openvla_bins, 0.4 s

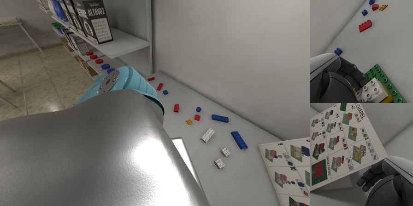R 449 446 69, 0 66 75, 88 -36 32, 51, tips 15 14 124, 21 80 125, 4 79 125. L -169 4 708, 1 68 73, -94 26 -23, 26, tips 15 -26 124, 24 -66 126, 7 -67 125. Base. Head 78 49. Camera 584, 0 -66 -75

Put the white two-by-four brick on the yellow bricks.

128 128 128 128 128 128 136 128 128 128 128 128 128 128 128 128 128 129 128 128 128 128 28 128 128 128 128 128 128 128 128 128 128 128 128 128 128
